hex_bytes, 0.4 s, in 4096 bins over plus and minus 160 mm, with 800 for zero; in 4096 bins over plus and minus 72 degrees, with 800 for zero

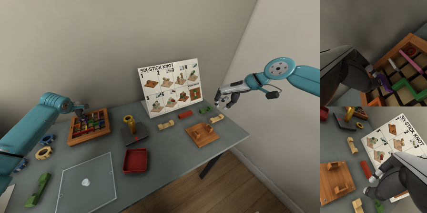R 288 333 384, 0 100 1, -85 0 53, 7, tips 15 31 125, 15 62 126, 6 44 74. L -440 453 425, -4 100 1, 46 3 -89, 0, tips 15 -37 124, 16 -54 126, 6 -44 68. Base. Head -14 41. Camera 501, 0 66 75, 100 0 0

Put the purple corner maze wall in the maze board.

800800800800800800EDE80080080080080080080080080081680782A800800800FE7800800800800800800800800800800800800800800
